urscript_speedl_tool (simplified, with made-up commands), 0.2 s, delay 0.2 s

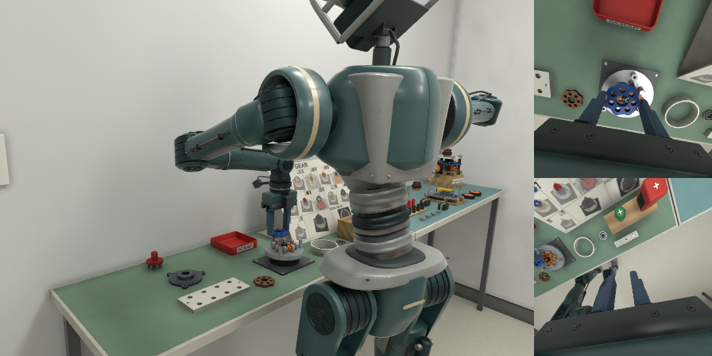R 378 177 1285, 0 100 0, 87 0 50, 26. L 45 394 1146, -1 100 0, 73 0 69, 57. Base. Camera 503, 0 20 98, 100 -2 0

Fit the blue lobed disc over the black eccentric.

right: speedl(in_tool([0.000, 0.000, 0.000, 0.00, 0.00, 0.00]), a=5)
right: rq_move(196)
left: speedl(in_tool([-0.007, 0.000, 0.034, 0.00, 0.00, 0.00]), a=5)
left: rq_move(145)
set_base([0.000, 0.000, 0.00])
